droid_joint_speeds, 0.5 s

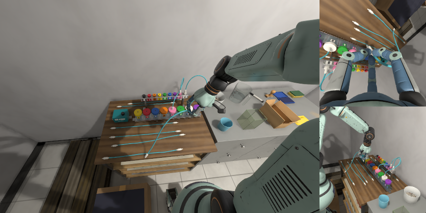R joints 12 3 118 24 61 -122, 366 9 1101, -2 35 -94, -11 93 35, 5, tips 0 -12 146, 9 2 143, -10 2 143. Torso joints 303. Base. Head -6 50. Camera 47 202 1552, 64 -7 -77, -11 -99 0

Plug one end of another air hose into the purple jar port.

[0.31, 0.64, -0.46, 0.22, -0.06, -0.23, 1.00, 0.000, 0.000, 0.000, 0.000, 0.000, 0.000, 0.000, 0.000, 0.000, 0.000, 0.000, 0.000, 0.000, 0.00, 0.00]
